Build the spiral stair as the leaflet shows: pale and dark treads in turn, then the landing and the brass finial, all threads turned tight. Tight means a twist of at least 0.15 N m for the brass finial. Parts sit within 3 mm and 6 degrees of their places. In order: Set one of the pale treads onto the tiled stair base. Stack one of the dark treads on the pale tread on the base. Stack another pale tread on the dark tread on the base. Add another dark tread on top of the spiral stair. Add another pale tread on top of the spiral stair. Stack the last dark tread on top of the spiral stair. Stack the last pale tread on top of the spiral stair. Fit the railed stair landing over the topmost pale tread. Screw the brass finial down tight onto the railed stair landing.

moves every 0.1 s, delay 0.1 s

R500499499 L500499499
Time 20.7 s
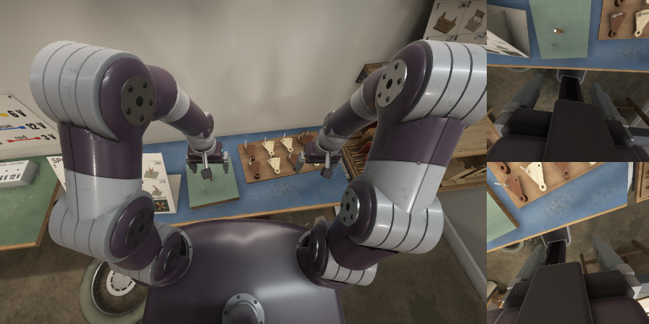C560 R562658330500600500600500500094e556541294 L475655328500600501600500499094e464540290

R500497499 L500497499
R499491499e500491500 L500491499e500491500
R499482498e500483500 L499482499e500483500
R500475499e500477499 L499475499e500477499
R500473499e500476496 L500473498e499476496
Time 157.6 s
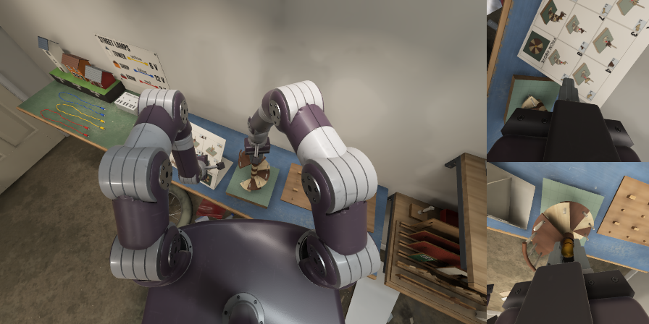C560 R515692359500600500600500498024e528577321 L461698360504577564504436577000e459585326

R500500499500562500500
R500500499500562500500
R500500499500561500500
R500500499500562500500
R500500499500562500500
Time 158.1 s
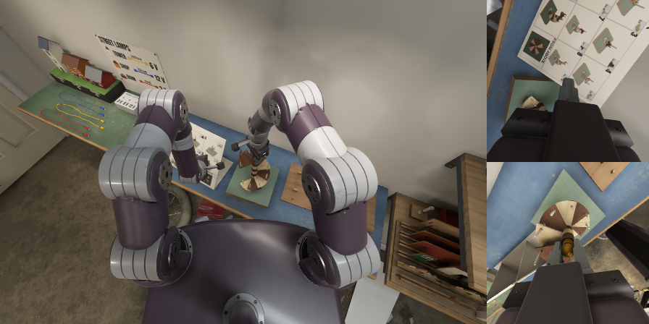C560 R515692359500600501552501414024e528577321 L461698360504577564504436577000e459585326

R500500499500562500500
R500500499500562500500
R500500499500560500500
R500500499500554500510
R500500499500534500500
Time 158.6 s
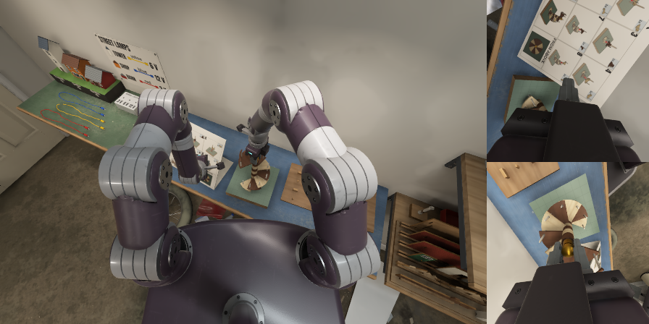C560 R515692359500600501438501422024e528577321 L462698360504577564504436577000e459585326

R500500499500513500500
R500499499500502500500
R500499499500496500500
R500499499500475500500
R501499499500453500500
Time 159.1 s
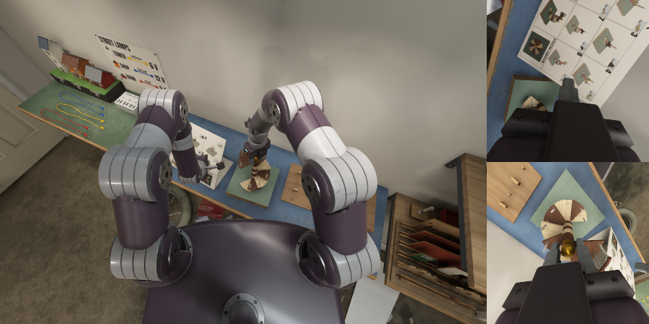C560 R515693359500600500418500443034e528577321 L462698360504577564504436577000e459585326

R501499499500441500500
R500499499500439500500
R500499499500438500500
R500499499500438500500
R501499499500438500500
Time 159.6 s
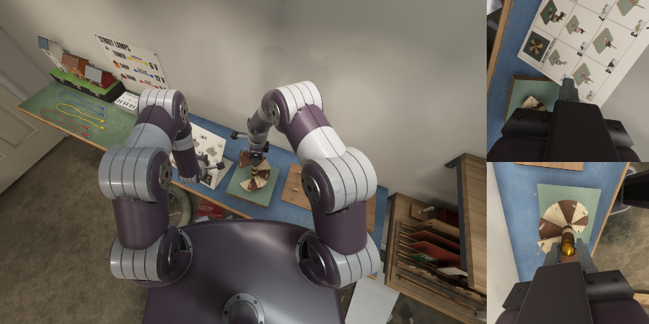C560 R515693359501600501502501400034e528577321 L462698360504577564504436577000e459585326

R500499499500439500500
R500499499500439500500
R500499498499439500500
R501499498499439500500
R501499499500438500500
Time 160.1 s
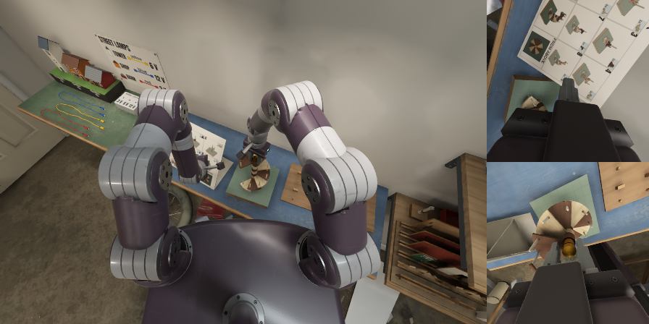C560 R515692359500600501590500457034e528577321 L462698360504577564504436577000e459585326

R501499499500439500500
R500500498500439500500
R500500498500439500500
R501499499500439500500
R501499499500439500500
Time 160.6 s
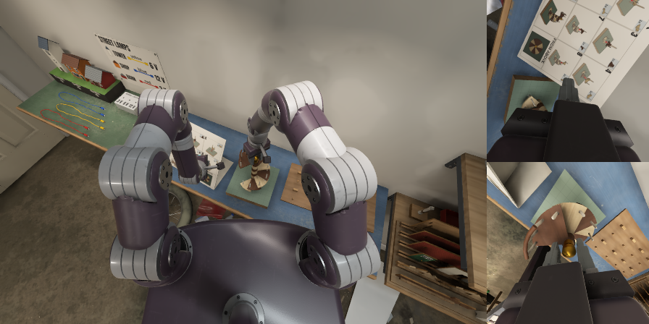C560 R515693359500600501585500553034e528577321 L462698360504577564504436577000e459585326

R501499499500439500500
R500499499500438500500
R500499499500439500500
R500499499500438500500
R501499499500439500500
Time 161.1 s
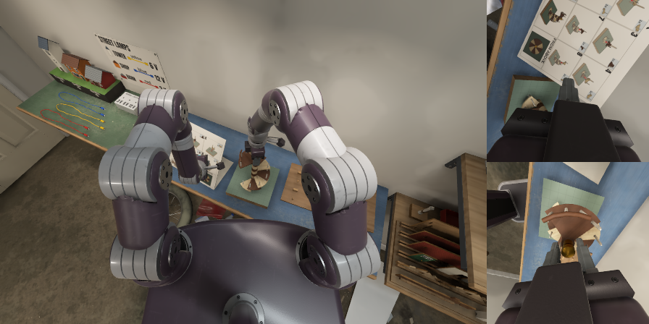C560 R515693359500600500480500598034e528577321 L462698360504577564504436577000e459585326

R501499499500439500500
R501499499500439500500
R500499499500438500500
R500499499500443500466
R501499499500463501500
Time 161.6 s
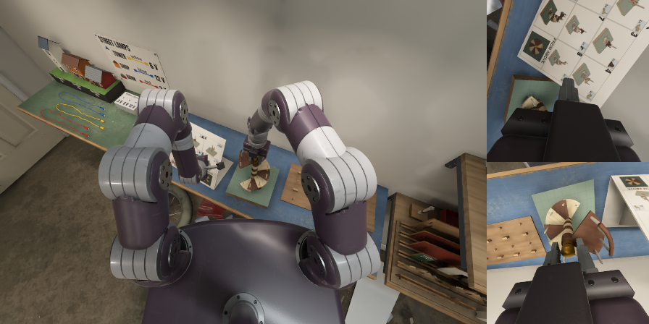C560 R515692359501600500403501526034e528577321 L462698360504577564504436577000e459585326

hold
R500499499501498500500
hold
hold
R500499499500525500500
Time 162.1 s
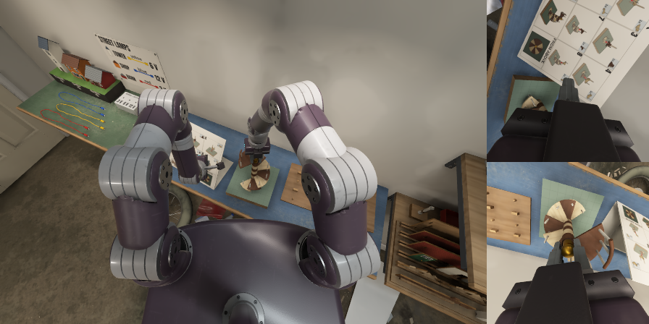C560 R515693359500600500400500493024e528577321 L462698360504577564504436577000e459585326

R500499499500550500500
R500499499500561500500
R500499499500561500500
R500499499500562500500
R500499499500562500500
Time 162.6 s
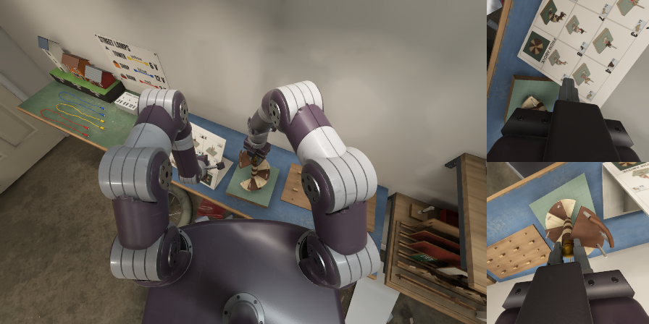C560 R515693359500600500424500565024e528577321 L462698360504577564504436577000e459585326

R500499499500562500500
R500499499500562500500
R500499499500562500500
R500499499500562500500
R500499498500561500500
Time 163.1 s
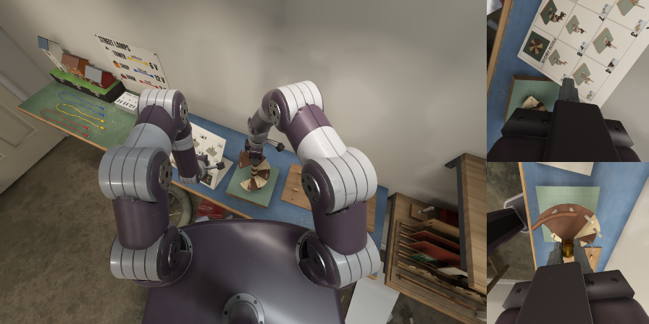C560 R515693359500600500526500596024e528577321 L462698360504577564504436577000e459585326

R500499498500562500500
R500499498500562500500
R500499498500561499500
R500499499500561499500
R499499499500562500500
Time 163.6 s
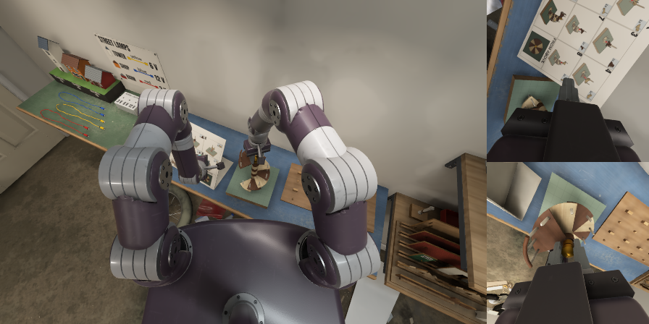C560 R515693359500600500598500519024e528577321 L461698360504577564504436577000e459585326

R499499499500562500500
R499499499500563500500
R499500499500562500500
R499500499500562500500
R499500499500562500500
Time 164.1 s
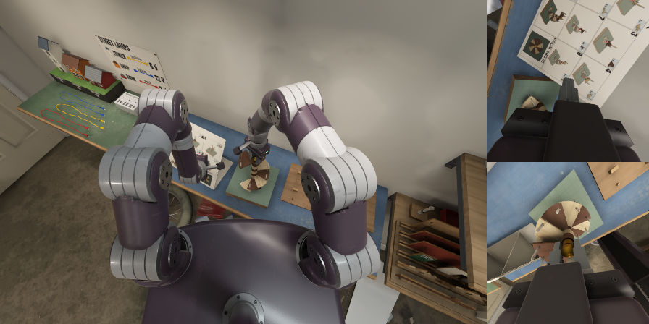C560 R515693359500600500560500420024e528577321 L461698360504577564504436577000e459585326

R499500499500562500500
R500500499500562499500
R500500499500561499500
R500500499500559500500
R500500499501553500510
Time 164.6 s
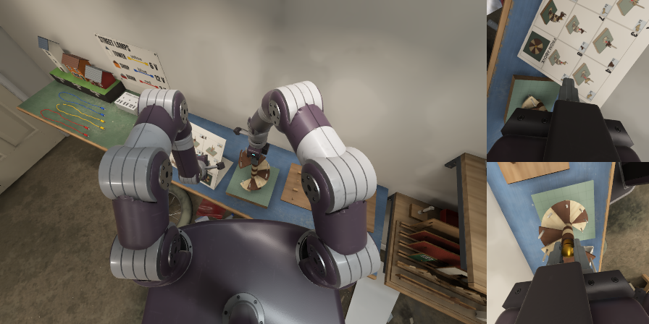C560 R515693359500600500455500411024e528577321 L462698360504577564504436577000e459585326

R500500499501533500500
R500499499500513500500
hold
R500499499500496500500
R500499499500475500500
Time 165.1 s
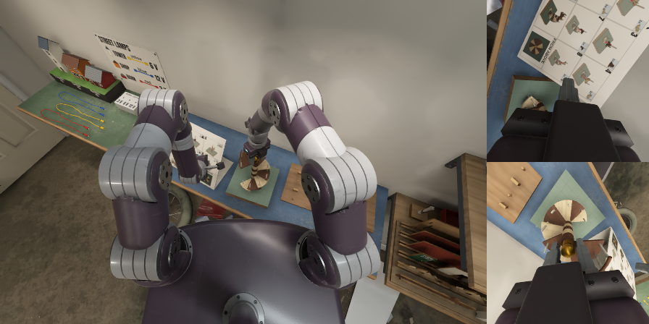C560 R515693359500600500417500444034e528577321 L462698360504577564504436577000e459585326

R500499499500453500500
R500499499500441500500
R500499499500438500500
R501499499500438501500
R501499499500439501500
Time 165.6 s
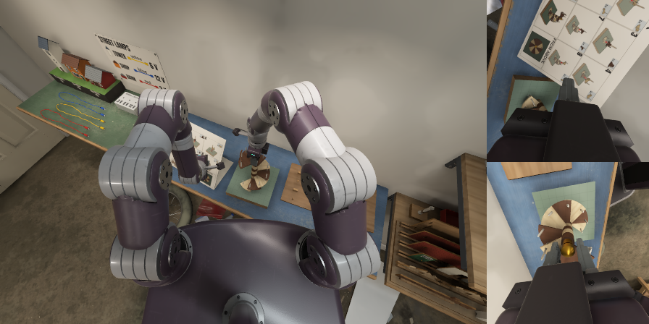C560 R515693359501600500480500402034e528577321 L462698360504577564504436577000e459585326

R501500499500439500500
R500500499500439500500
R500499499500439500500
R500499499500439500500
R500499498500438500500
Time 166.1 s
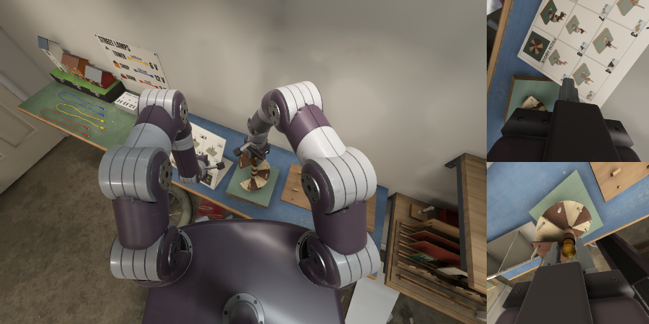C560 R515693359500600501572500430034e528577321 L462698360504577564504436577000e459585326

R500499498500439500500
R501499498500439500500
R501499499500438500500
R501499499500439499500
R501499499500439499500
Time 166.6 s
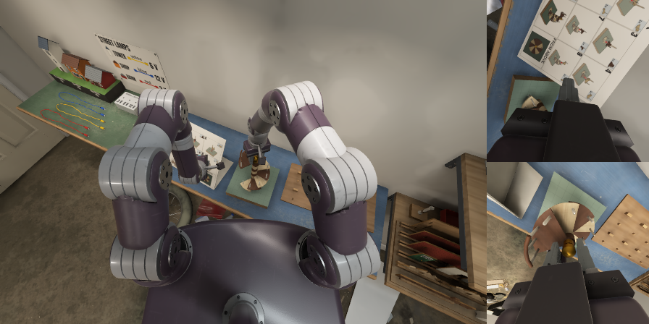C560 R515693359500600501590500544034e528577321 L462698360504577564504436577000e459585326

R500500498500439500500
R500500499500439500500
R501499499500439500500
R501499499500439500500
R501499499500439500500
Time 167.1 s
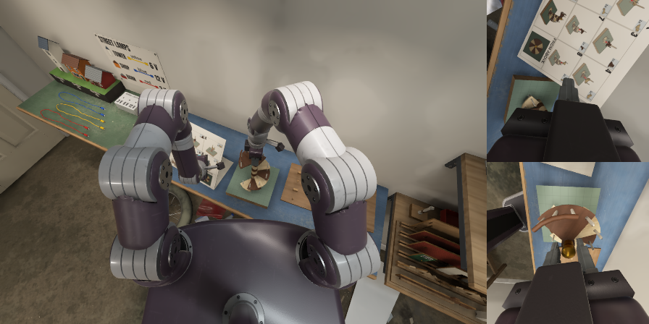C560 R515693359500600500502499600034e528577321 L462698360504577564504436577000e459585326

R500499499500439500500
R500499499500439500500
R501499499500438500500
R501499499500439500500
R501499499500443500466
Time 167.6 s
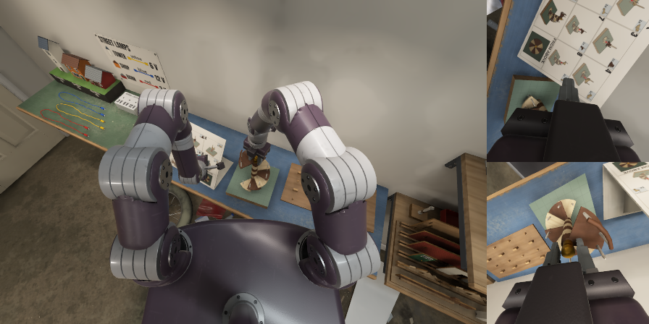C560 R515693359500600500411500546034e528577321 L462698360504577564504436577000e459585326

R500499499500463500500
hold
R500499499501498501500
hold
R500499499500500500500
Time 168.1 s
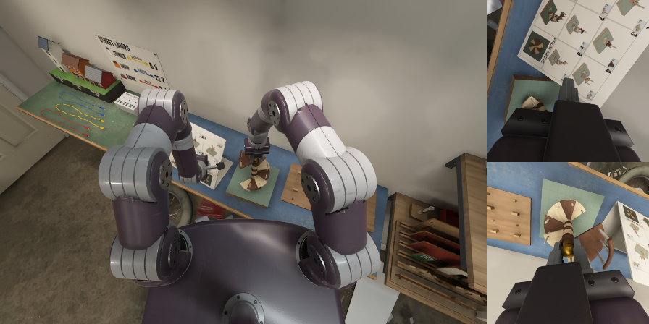C560 R515693359501600500400501493024e528577321 L461698360504577564504436577000e459585326

hold
hold
R500499499500525500500
R500499499500550500500
R500499499500561500500
R500499499500561500500
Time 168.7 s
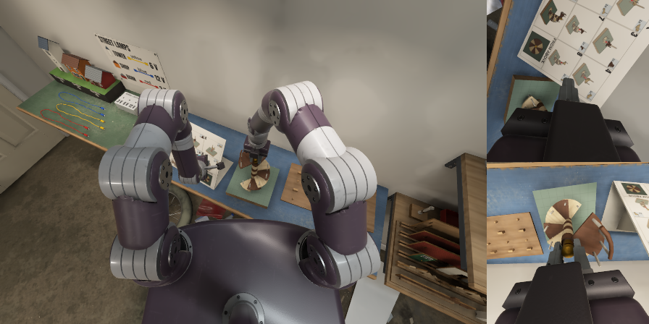C560 R515693359500600500407500538024e528577321 L462698360504577564504436577000e459585326

R500499499500561500500
R500499499500562500500
R500499499500562500500
R500499499500562500500
R500499499500562500500
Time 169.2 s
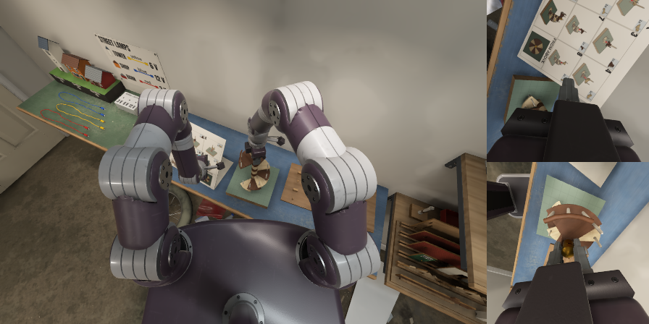C560 R515693359500600500493500600024e528577321 L462698360504577564504436577000e459585326

R500499499500559500500
R500499498500547500500
R500499498500533500500
R500499498500526500500
R500499498500525500500
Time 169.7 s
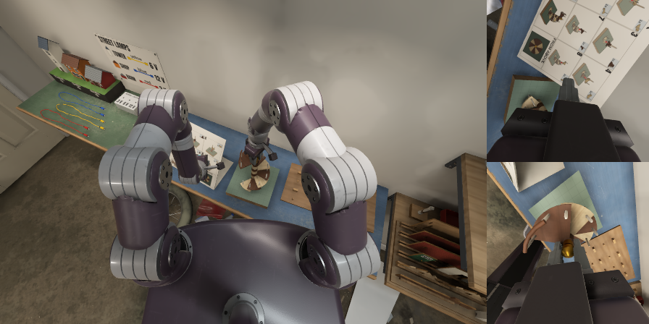C560 R515693359500600500570500572024e528577321 L461698360504577564504436577000e459585326

R500499498500524500500
R499499498500524500500
R499499499500524500500
R499499499500524500500
R499499499500524500500
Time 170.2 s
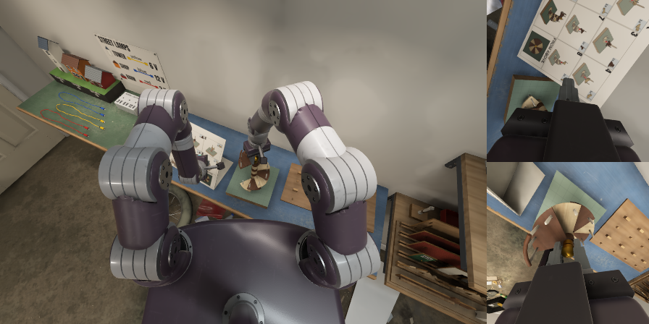C560 R515693359500600500594500535024e528577321 L461698360504577564504436577000e459585326

R499499499500524500500
R499499499500524500500
R499499499500523500500
R499499499500518500500
R499499499500512499500
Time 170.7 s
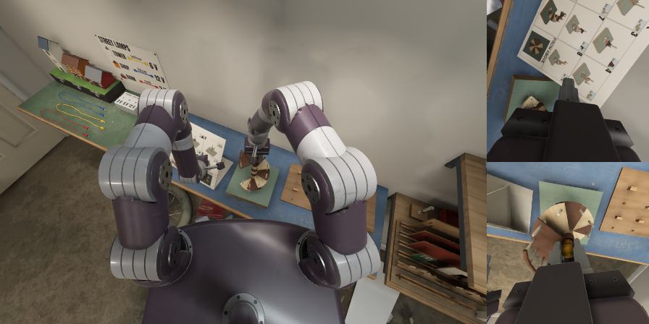C560 R515693359500600500600500494024e528577321 L461698360504577564504436577000e459585326

R499499499500509500500
R499499499500508500500
R499499499500508500500
R499499499500508500500
R499499499500508500500
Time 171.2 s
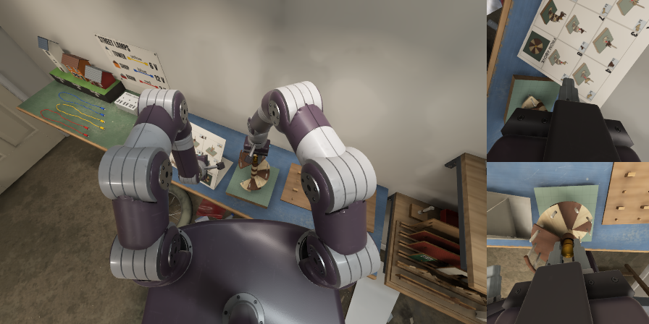C560 R515693359500600500598500479024e528577321 L461698360504577564504436577000e459585326

R500499499500499500500
hold
hold
hold
hold
R500499499500503500500
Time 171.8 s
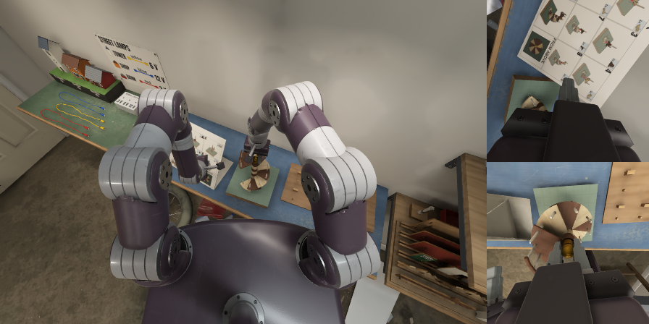C560 R515693359500600500598500478024e528577321 L461698360504577564504436577000e459585326

R500499499500507500500
R500499499500509500500
R500499499500508500500
R500499499500505500500
hold
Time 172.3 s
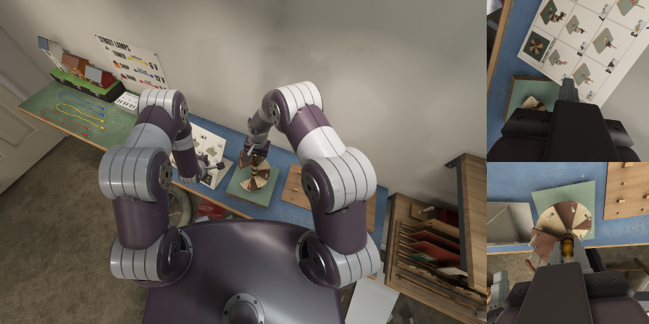C560 R515693359500600500595500468024e528577321 L461698360504577564504436577000e459585326

hold
R500499499501501500521
hold
hold
hold
R500491498
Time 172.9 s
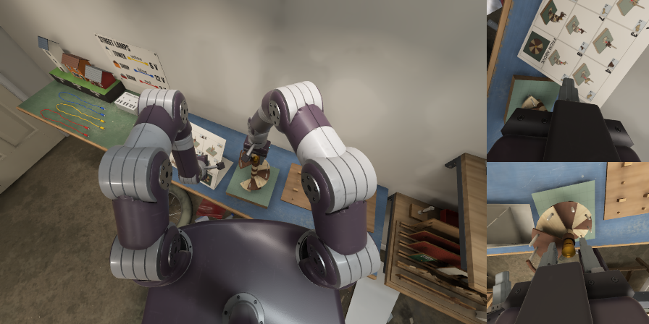C560 R515693359500600501594500467045e528577321 L462698360504577564504436577000e459585326

R500477498
R501463499
R501453499
R501452498
R500457498
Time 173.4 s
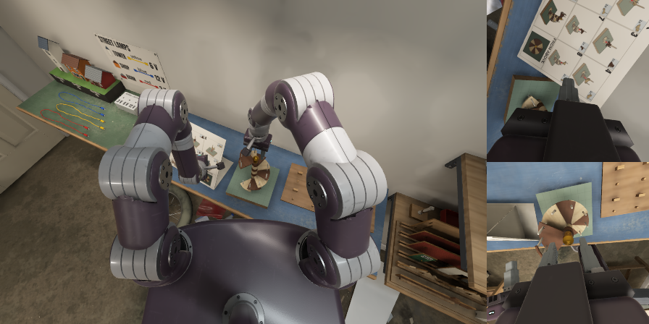C560 R515680359500600501594500467045e530568316 L462698360504577564504436577000e459585326

R500469499
R500481499
R501491499
hold
hold
